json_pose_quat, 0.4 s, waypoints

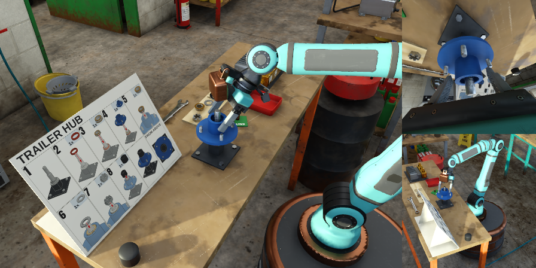R 383 332 1000, 19 55 -81, -94 34 0, 78. Base. Camera -230 868 1644, 60 -46 -65, -61 -79 -1
{"arm": {"position": [0.383, 0.332, 1.000], "rotation": [0.251, -0.548, 0.778, 0.178], "gripper": 0.078}, "base": [0.000, 0.000, 0.000]}

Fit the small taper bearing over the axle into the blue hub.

{"arm": {"position": [0.377, 0.291, 1.032], "rotation": [0.252, -0.548, 0.777, 0.179]}}
